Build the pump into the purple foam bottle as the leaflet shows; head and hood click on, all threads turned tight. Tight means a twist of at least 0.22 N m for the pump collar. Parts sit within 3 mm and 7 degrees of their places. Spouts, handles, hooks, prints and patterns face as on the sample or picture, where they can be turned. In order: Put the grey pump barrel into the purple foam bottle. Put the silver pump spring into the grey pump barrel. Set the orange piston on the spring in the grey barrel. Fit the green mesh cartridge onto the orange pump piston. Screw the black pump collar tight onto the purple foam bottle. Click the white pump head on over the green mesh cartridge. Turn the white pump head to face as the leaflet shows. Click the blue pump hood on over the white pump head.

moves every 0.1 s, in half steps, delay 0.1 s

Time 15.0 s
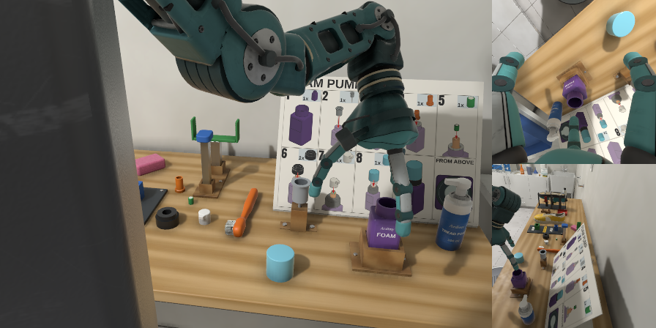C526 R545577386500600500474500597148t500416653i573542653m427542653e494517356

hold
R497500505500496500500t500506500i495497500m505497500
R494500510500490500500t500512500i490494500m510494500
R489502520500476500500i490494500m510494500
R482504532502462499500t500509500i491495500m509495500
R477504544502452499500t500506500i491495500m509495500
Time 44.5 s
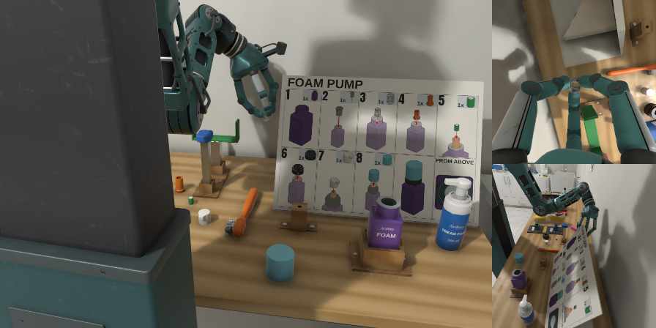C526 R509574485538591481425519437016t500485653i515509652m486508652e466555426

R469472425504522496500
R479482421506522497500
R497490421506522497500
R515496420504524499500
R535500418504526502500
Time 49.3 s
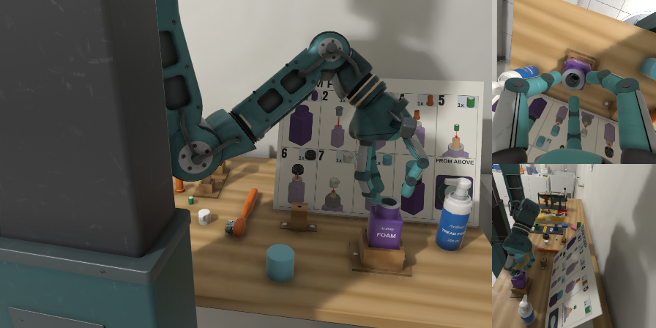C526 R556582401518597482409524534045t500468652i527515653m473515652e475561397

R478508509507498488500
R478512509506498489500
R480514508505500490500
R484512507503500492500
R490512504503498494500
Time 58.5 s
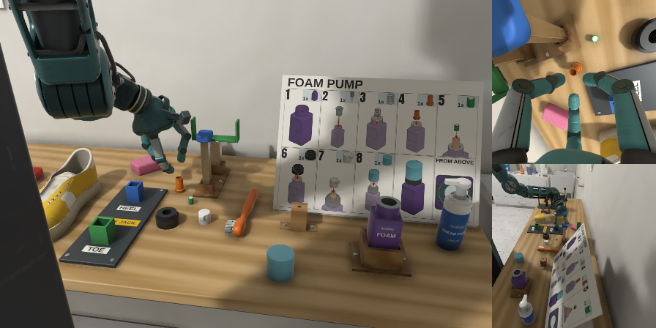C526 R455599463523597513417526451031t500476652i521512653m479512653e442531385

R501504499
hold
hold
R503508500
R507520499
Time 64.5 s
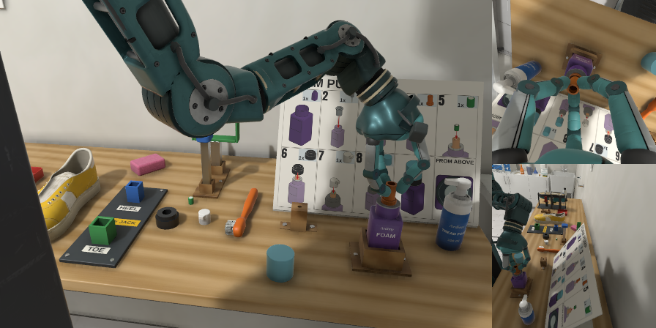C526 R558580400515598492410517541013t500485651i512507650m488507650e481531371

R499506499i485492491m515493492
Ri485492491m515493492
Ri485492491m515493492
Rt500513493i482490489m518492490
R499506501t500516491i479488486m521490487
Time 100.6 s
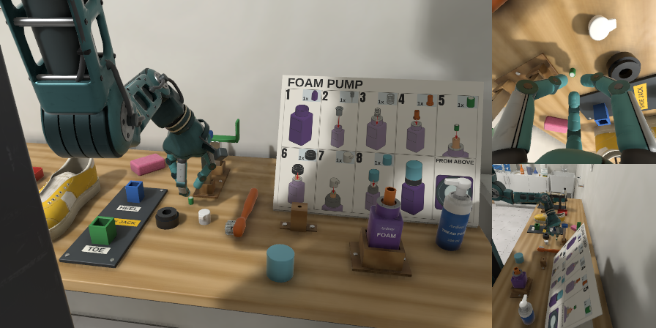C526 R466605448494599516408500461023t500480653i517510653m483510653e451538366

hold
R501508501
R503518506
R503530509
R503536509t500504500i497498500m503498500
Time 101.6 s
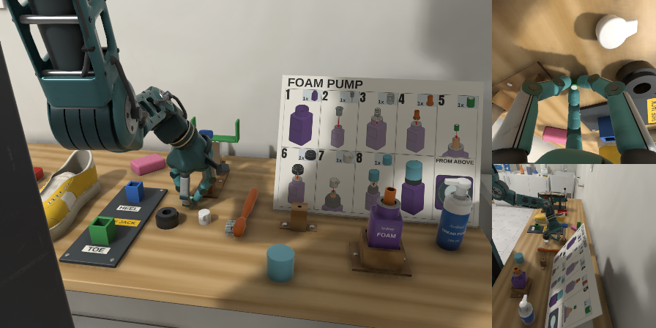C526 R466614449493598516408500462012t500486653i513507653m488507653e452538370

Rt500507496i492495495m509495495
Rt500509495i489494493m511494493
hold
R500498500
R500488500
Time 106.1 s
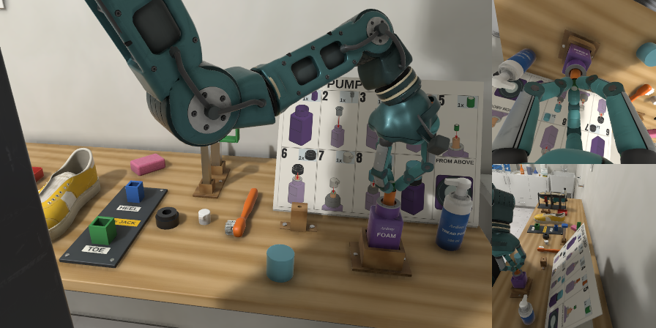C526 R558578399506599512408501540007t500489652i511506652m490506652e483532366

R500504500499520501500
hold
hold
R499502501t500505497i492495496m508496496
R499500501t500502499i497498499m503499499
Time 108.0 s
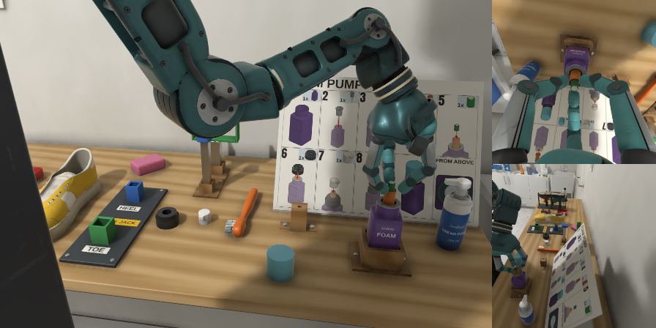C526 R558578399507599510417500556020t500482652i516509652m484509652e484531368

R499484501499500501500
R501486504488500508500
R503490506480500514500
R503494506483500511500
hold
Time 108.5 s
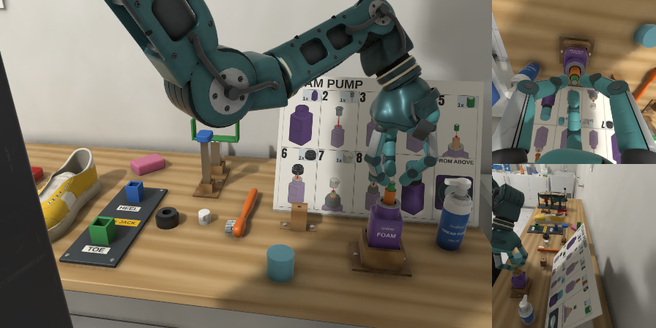C526 R558574400502600503417500556020t500482652i516509652m484509652e488528372

hold
Rt500502500i498499500m502499500
Rt500504500i496498500m504498500
Rt500504500
Rt500504500i496497500m504497500
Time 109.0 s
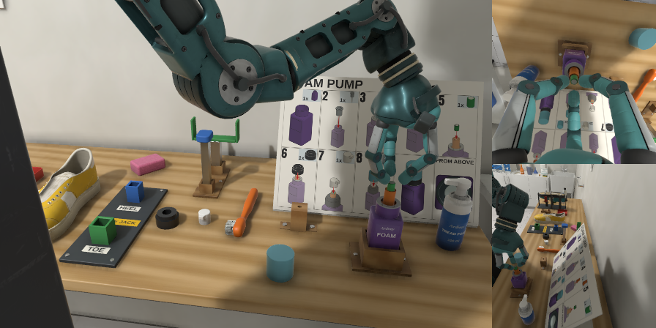C526 R558574400500600500417500556017t500484652i514508652m485508652e489527373

Rt500504500i496497500m504497500
Rt500504500i496497500m504497500
Rt500504500i495497500m505497500
Rt500504500i495497500m505497500
Rt500504500i495497500m505497500
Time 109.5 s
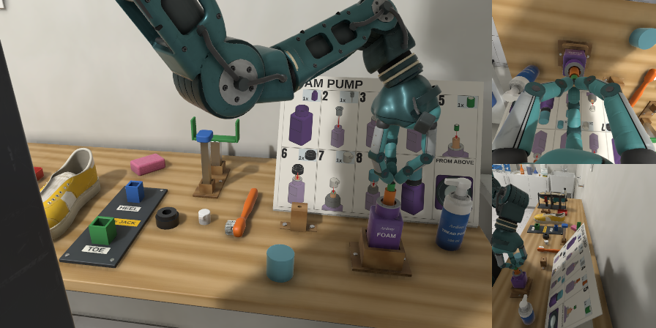C526 R558574400500600500417500556003t500490652i508505653m491505653e489527373

Rt500505500
Rt500504498i494496496m506496496
R500504500t500505498i492496496m508496496
R500508500
R500512500t500505498
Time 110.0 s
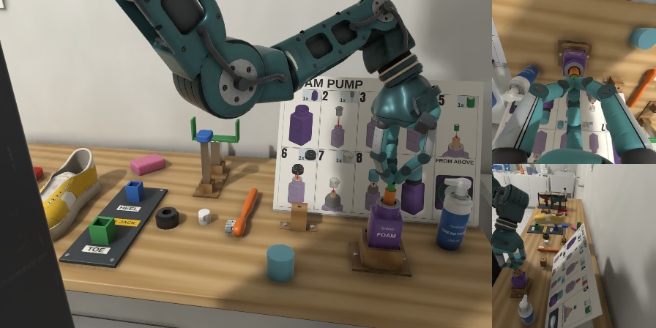C526 R558575400500600500417500556000t500492653i507504654m493504654e489527373

R500514500500496500500t500507497i491495495m509495495
R500518500500484500500t500511494i486492491m514492491
R500520500500470500500t500513493i483490489m517490489
R501522501500462500500
R501522501500456503500
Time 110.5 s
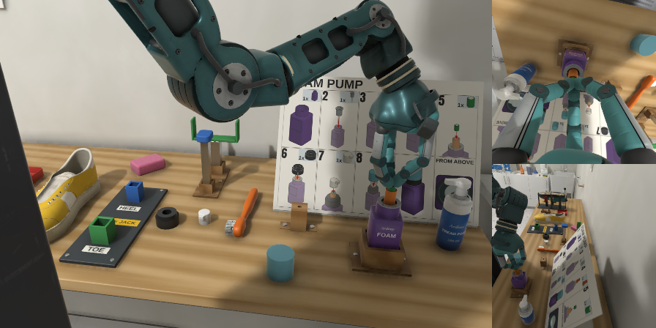C526 R558576400501600500412501547000t500493653i506504653m494504653e488528372

R500520500500430503500
R499520499499410501500
R499520499500436500500
hold
R499520501500494503500
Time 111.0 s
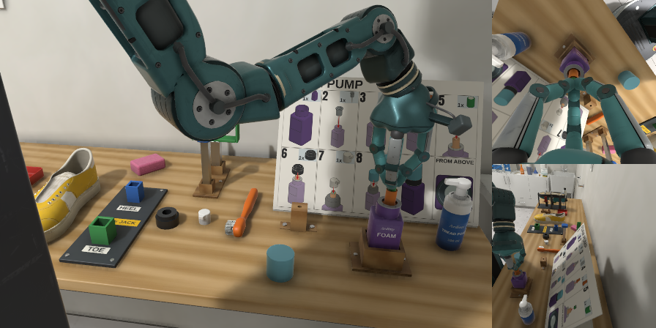C526 R558577400501600500400501492000t500493653i506503653m494503653e484532367

hold
hold
hold
R500512500
hold
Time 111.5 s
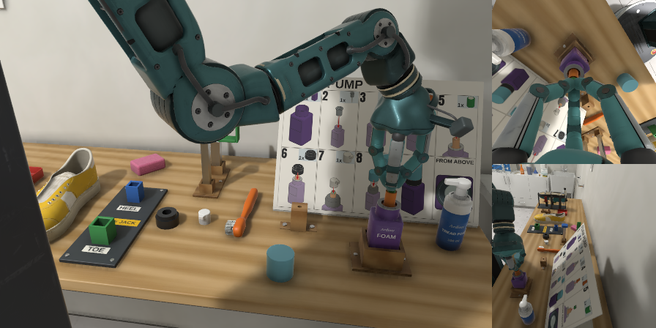C526 R558577400501600500401501489000t500493653i506503653m494503653e484532366

hold
R500508500t500508495i488493492m512493492
R497500500t500503498i495497496m505497496
R500494500t500493500i506503499m495503499
R500490500t500490500i509505499m491505499
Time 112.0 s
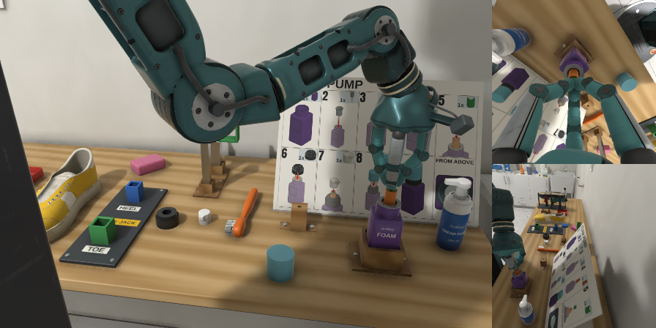C526 R558577400500600500401500489000t500493652i506504653m494504653e484532366

R500488500
R497490500
hold
R501498501
hold
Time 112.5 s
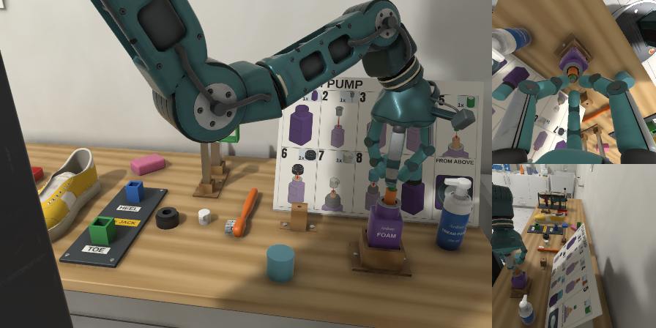C526 R558574400500600500401500489018t500483652i515509652m485509652e484532366

hold
R496492501t500497500i503502500m497502500
R490484504500502500500t500491500i507504500m493504500
R470486515500504500500t500486500i512507500m488507500
R448494527500508500500t500483500i515509500m485509500
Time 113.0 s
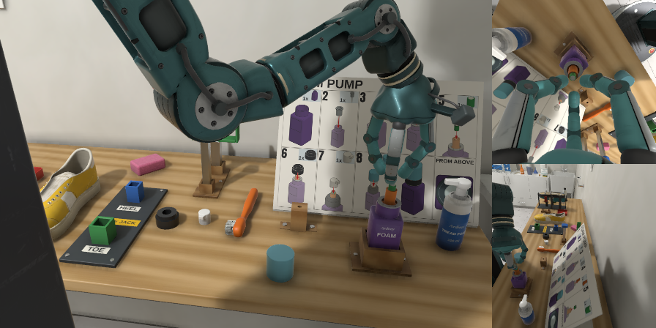C526 R557573400500600500401500490024t500480652i517510652m483510652e484532367

R427506536500512500500t500486500i513508500m487508500
R412514541500514500500
R404522541500516500500
R404528538500516500500
R406532534499516501500
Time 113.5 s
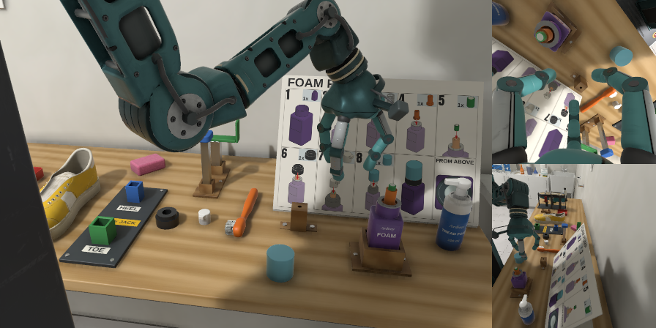C526 R538574410501600500400501501061t500461652i533519652m467519652e473535367

R407532533500516503500
R407534530501516501500
R406534528500518500500
R404534530499518501500
R406534531500516503500
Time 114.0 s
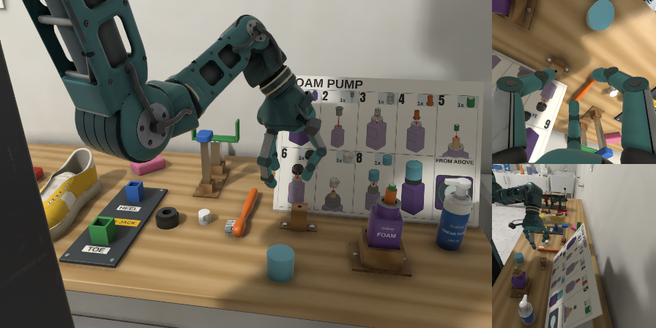C526 R512583418501600500401501516061t500461652i534519652m466519652e461538365

R406536531500516503500
R404534530501516501500
R406530528501516501500
R404530530500514503500
R404530532500514503500
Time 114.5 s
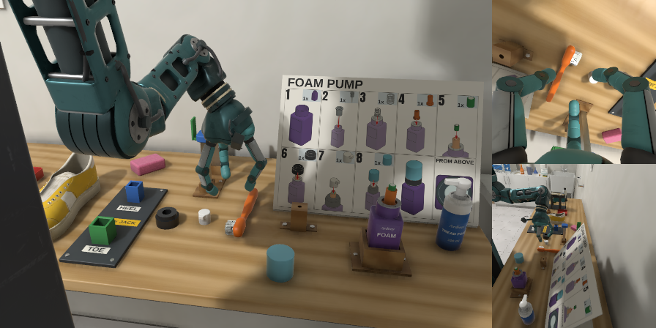C526 R487592426501600500405501531061t500461652i534519652m466519652e455538367

R407530530501514501500
R416532527500512500500
R429534523499510501500
R454530516500508503500
R479524506
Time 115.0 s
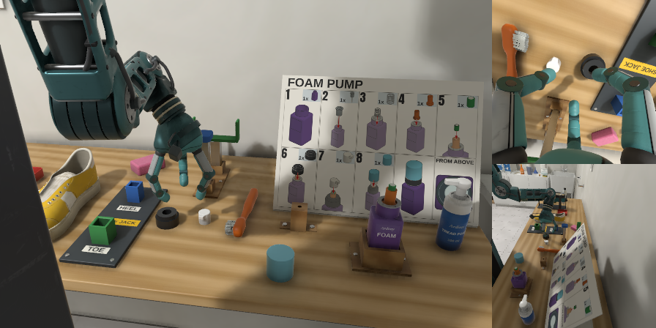C526 R463601434501600499409501542061t500461652i534519652m466519652e450536376

R493512501
hold
R500500500
hold
R499502499
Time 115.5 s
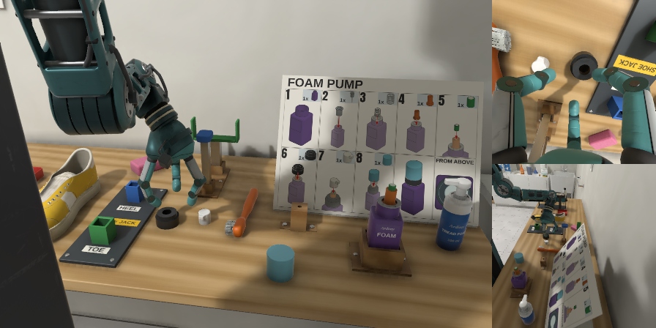C526 R460604434500600500410500543061t500461652i534519652m466519652e449535377

R495508494
R488518487
R482532481
R481544480t500503500i498499500m502499500
R488540487t500505500i493496500m507496500
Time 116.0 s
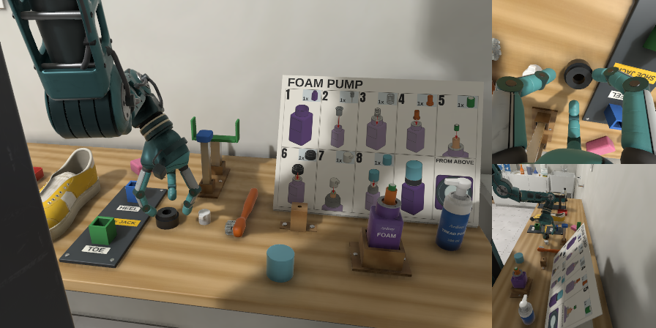C526 R458609431500600500410500543061t500461652i534519652m466519652e448536376

R495528494t500505500i492495500m505497500
R497514500t500505500i496498500m504498500
Rt500505500i496498500m504498500
Rt500502500m502499500
Rt500506498i492495497m508495497
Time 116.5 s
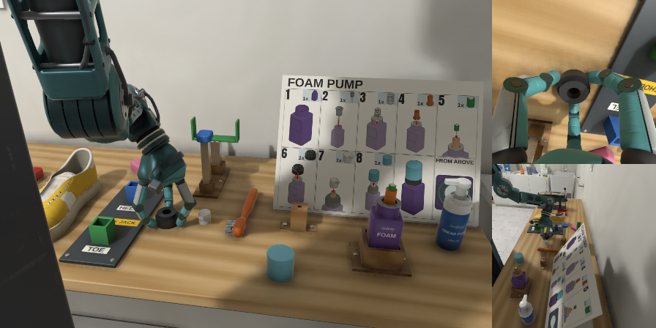C526 R456614430500600500410500543046t500469653i527516652m473516652e448536376

Rt500511496i486492494m514492494
Rt500513495i484491493m516490493
hold
hold
R500488500
R503474497
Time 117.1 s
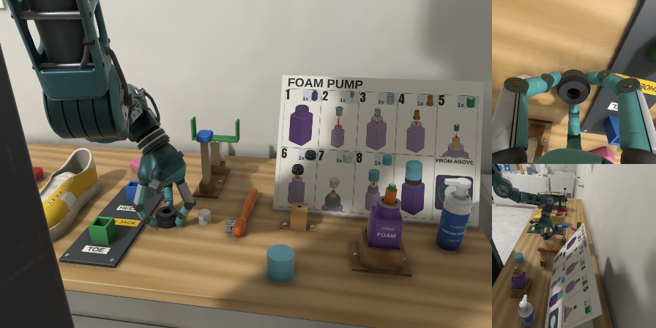C526 R456614430500600500410500543042t500470652i525514651m474515651e448536376

R512460492
R524454485500498500500
R536454480
R549456473500498500500
R562458469
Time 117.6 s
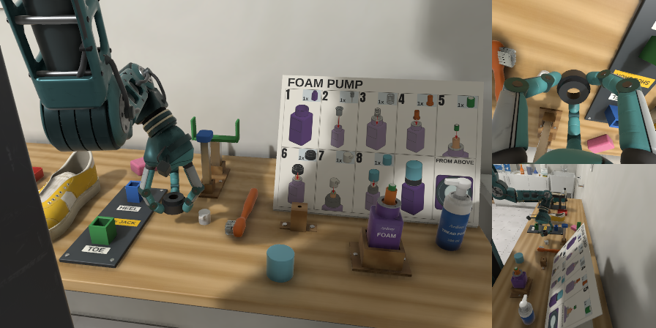C526 R462603427500600500409500542042t500470652i525514651m474515651e450538370

R576460467
R589464469
R597468472
R598470473501502499500
R600472475
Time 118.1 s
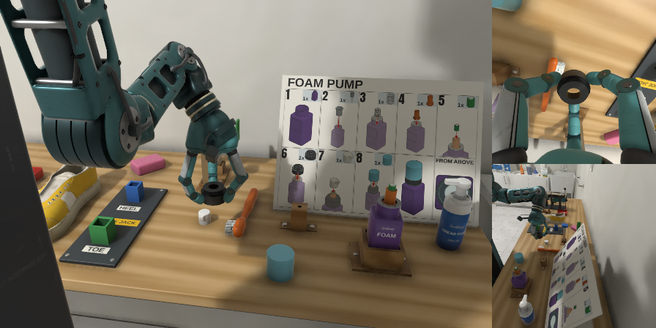C526 R485593419499600500409499542042t500470652i525514651m474515651e454539362

R601474476500504497500
R601474476
R601472476499502499500
R601472476499502499500
R601470476499504499500
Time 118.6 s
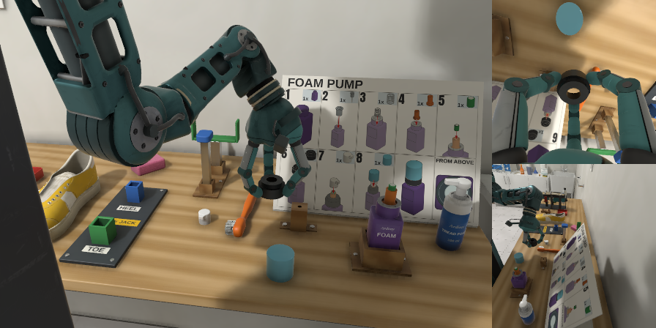C526 R512586412499600500410499544042t500470652i525514651m474515651e461539364

R601470476
R601470476
R598468476500502497500
R594468477
R588470477
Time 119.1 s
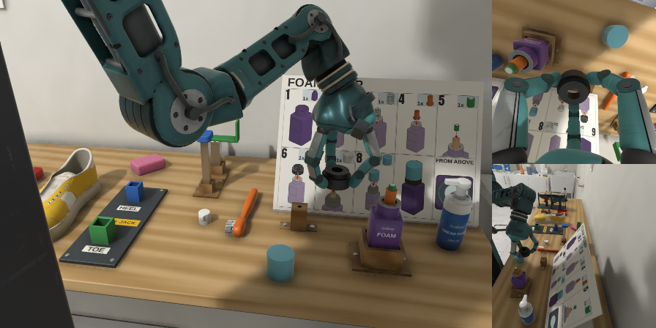C526 R538578405500600500411500546042t500470652i525514651m474515651e474535369

R581476478
R568484482
R553500486
R536512491500502500500
R519522496
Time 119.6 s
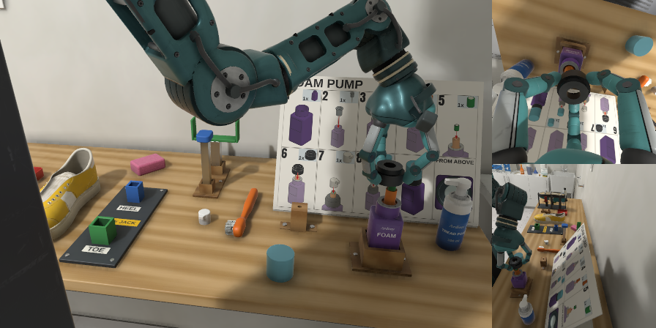C526 R557574400500600500411500546042t500470652i525514651m474515651e487529372

R504524499
R497516500
hold
hold
R500500500i485490494m514491494
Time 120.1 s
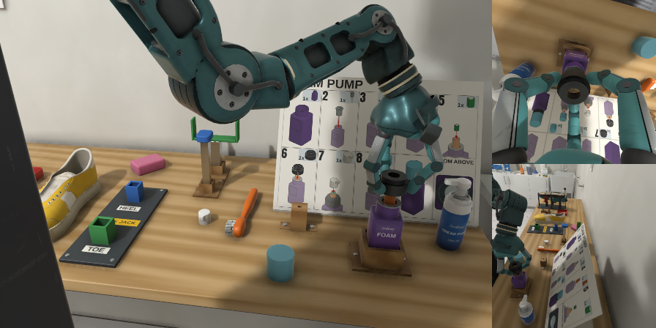C526 R558578400500600500412500547042t500470652i525514651m474515651e488528372

R500502500
R500506500
R500512500m514490494
R499516499i485490493m514490494
R499514499499498499500i485490493m514490494
R501510499499486499500i485490493m514490494
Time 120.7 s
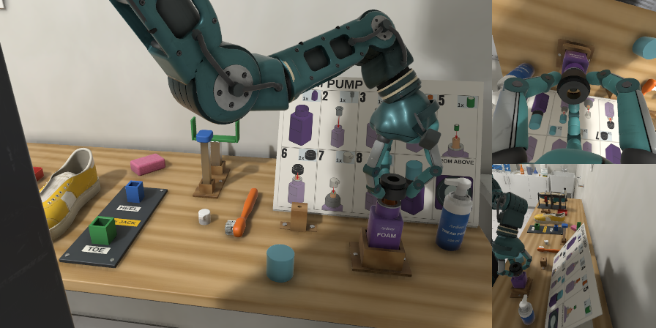C526 R558580400500600500412500547042t500470652i525514652m474515651e488528372

R500508500500472500500i485490493m514490494
R500506500501452499500i486490493m514490494
R500504500501438499500i486490493m514490494
R500504497500432500500i486490493m514490494
R501502499500434500500i486490494m514490494
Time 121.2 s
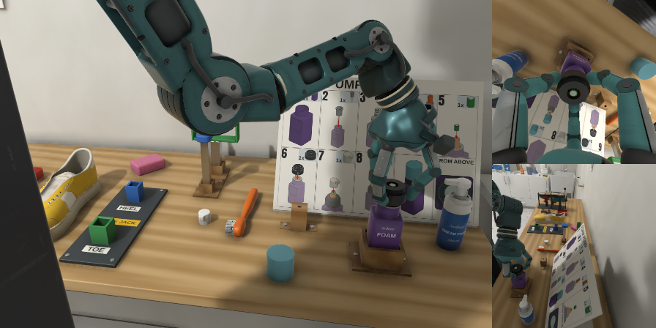C526 R558583400500600500401500516042t500470652i525514651m474515651e485531368

R501502499500446500500i486490494m514490494
R500504500500460500500i486490494m514490494
R500504500500480500500i486490494m514490495
Ri486490493m514490494
Ri486490493m514490494
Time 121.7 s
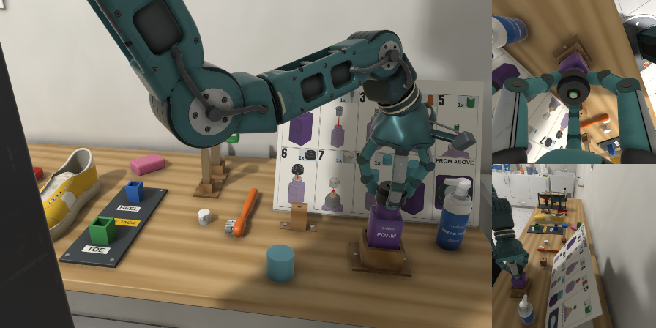C526 R559584400500600500404500473042t500470652i525514651m474515651e483532365

Ri486490494m514490494
Rt500512496i484489493m515489493
Rt500513496i483489493m516488493
R497502500t500513495i483488492m516488492
R497508500i483488492m516488492
R497514500500498500500i483488492m516488493
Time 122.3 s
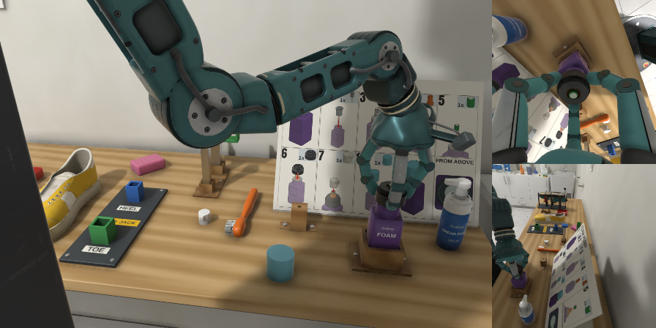C526 R558584400500600500404500474042t500470652i525514652m475515651e483533364

R500516500i483488492m516488493
R500516500501504501500i483488492m516488493
R500516500501520501500i484489493m516488493
R499514501500540500500t500514495i484489493m516488493
R499514501499572501500i484489493m516488493
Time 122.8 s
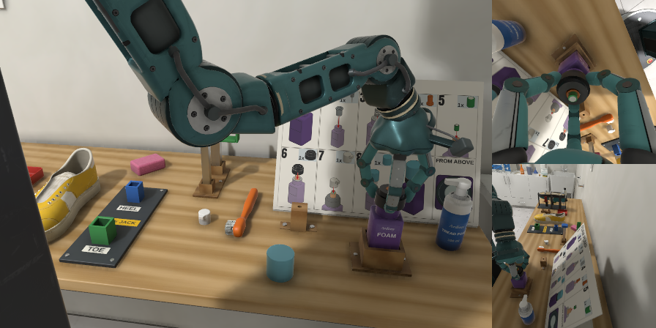C526 R558586400500600500402500483042t500470652i525514651m475515651e484532365

R500502503500598500500i483488492m516488492
R499504501500610500500t500513495i483488492m516488492
R499504501499612499500i483488492m516488492
R500504503499612501500i483488493m516488493
R501504504499612501500i484488493m516488493
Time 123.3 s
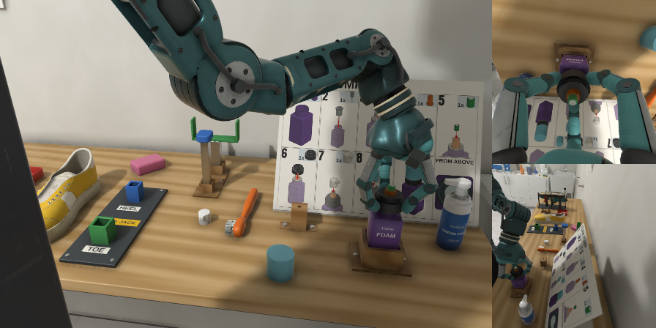C526 R558587400501600501425500567042t500470652i525514651m475515651e489527373

R503502503499612501500i484488493m516488493
R500502503499608501500t500510497i487491495m512491495
R501502501499586501500t500503499i496497499m504497499
R500502500499556501500t500499500i501500500m499500500
R500502500500514500500t500499500
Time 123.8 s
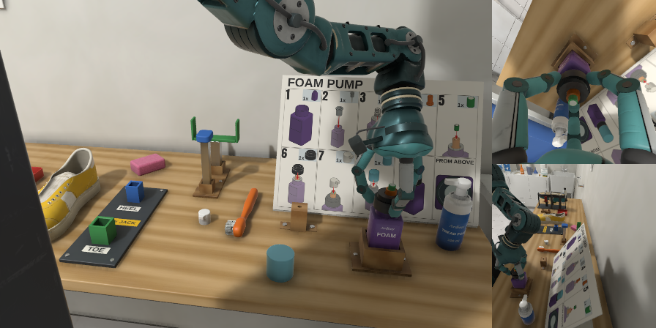C526 R558587400500600499504501600043t500470652i525515652m474515652e505511383

R499502501501472501500t500498500i501501500m498501500
R499502501501430501500
R499498501500402500500i501501500
R500498500500392500500
R499498499500390500500
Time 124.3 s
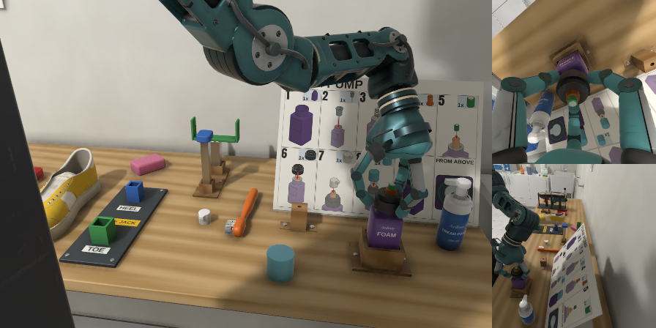C526 R558587400500600500456500590048t500467652i527516652m472516652e498519380

R500498497501390499500
R500498497501390499500
R501498499500390500500
R500498500500392500500t500501501i499499501m501499501
R501498499500414497500t500501500i498499500m502499500
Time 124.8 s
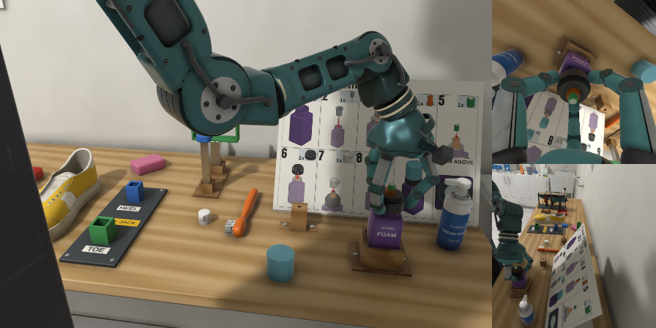C526 R558586400499600500400499510049t500467652i528516652m472516652e485531369

R501500499500446497500t500507498i490494497m510494497
R500500500500490500500t500513495i483490493m517490493
R500500500501530501500t500515495i481489492m518490492
R500502500500570500500
R500502500500598500500i483490492
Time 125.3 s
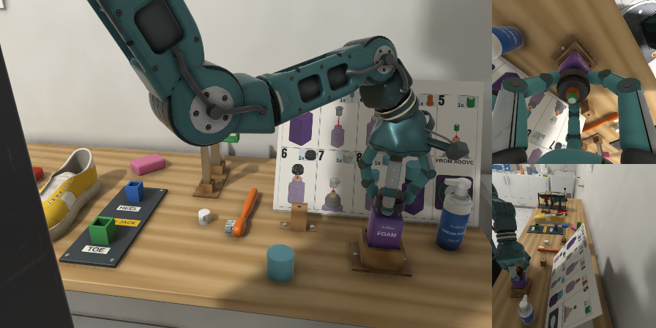C526 R558586400500600500400500494044t500469652i526515652m475514651e483532365

R500500500500610500500m516491493
R500500500499612501500
R501500501499612501500
R501500501499612501500
R500500500499610501500
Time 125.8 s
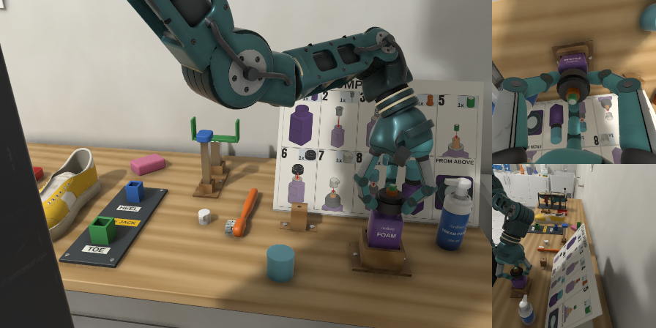C526 R558587400500600500441500580043t500469652i526515652m475514651e492525376

R499500501499606501500t500510497i487492495m512493495
R500498500500584500500t500503499i496497499m504497499
R500498500500556500500t500499500i501500500m499500500
R500498500501512501500t500499500i501501500m499501500
R500500500501470501500t500499500i501501500m499501500
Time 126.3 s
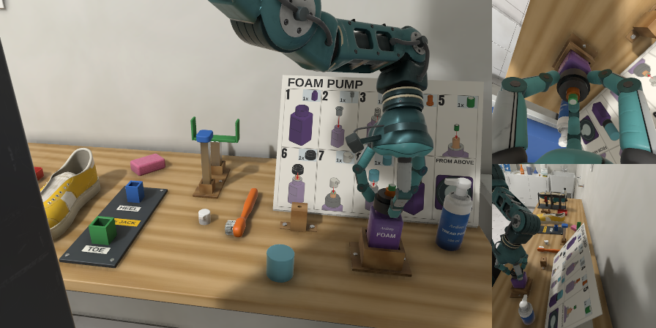C526 R558587400500600500510500600046t500467652i527516652m474515652e506510383

R499502501500430500500
R499500501500402500500
R497500500500390500500
R499500499500390500500
R499500499500390500500
